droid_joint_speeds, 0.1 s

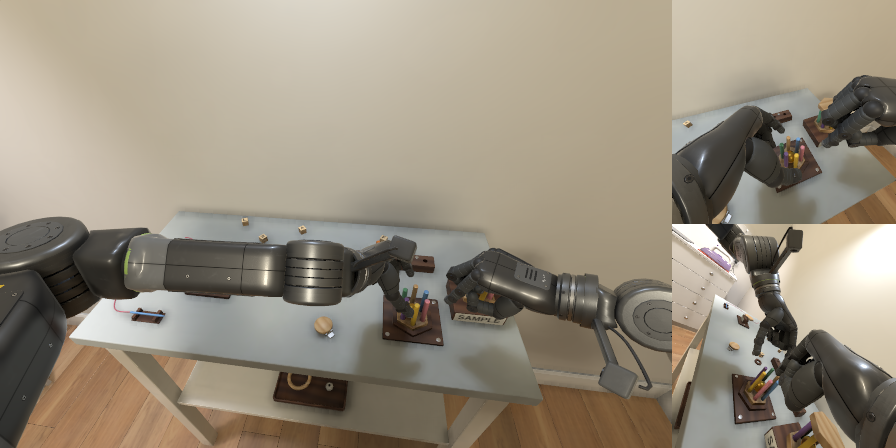R joints 38 54 -29 117 98 -43 -34, 468 -122 126, 25 52 -82, 34 74 58, 0, tips 21 44 80, 17 47 124, 6 44 74, -9 33 67, -22 38 60. L joints 92 31 -92 117 39 -56 108, 489 -57 113, 1 -58 -82, -100 6 -5, 43, tips 15 -7 125, 15 -86 126, 6 -44 73, -10 -40 65, -22 -40 57. Torso joints 193. Base. Head 8 31. Camera 157 10 526, 76 12 -64, 14 -99 -2

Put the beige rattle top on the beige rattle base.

[0.03, -0.01, 0.00, -0.01, 0.01, -0.02, 0.00, 1.00, 0.000, 0.000, 0.000, 0.000, 0.000, 0.000, 0.000, 0.000, 0.000, 0.000, 0.000, 0.000, 0.000, 0.000, 0.000, 0.12, 0.52, -0.04, 0.25, -0.01, -0.05, 0.19, 0.45, 0.000, 0.000, 0.000, 0.000, 0.000, 0.000, 0.000, 0.000, 0.000, 0.000, 0.000, 0.000, 0.000, 0.000, 0.000, -0.003, 0.000, 0.000, 0.00, 0.00, 0.00]
